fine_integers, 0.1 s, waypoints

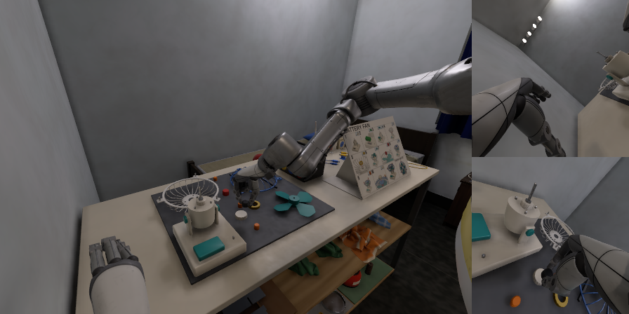R 583 -164 84, 1 0 -100, 98 21 1, 7, tips 16 35 134, 17 67 135, 7 49 67, -11 47 60. L 544 256 157, 81 -3 -59, -56 29 -78, 104, tips 9 10 133, 25 -112 135, 7 -113 135, -11 -113 131. Base. Camera 210 315 507, 60 -69 -39, -76 -65 -1
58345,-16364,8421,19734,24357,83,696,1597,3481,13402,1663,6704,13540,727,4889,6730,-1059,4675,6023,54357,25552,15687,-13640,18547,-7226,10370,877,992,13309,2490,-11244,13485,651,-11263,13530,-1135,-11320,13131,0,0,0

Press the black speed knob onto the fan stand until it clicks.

56707,-13640,8520,19729,24446,-15,0,2080,7437,11420,2461,2864,11464,722,4841,6770,-1058,4610,6035,54379,25570,15678,-13637,18548,-7222,10370,877,990,13310,2492,-11247,13484,652,-11254,13531,-1135,-11318,13131,-46,-25,0
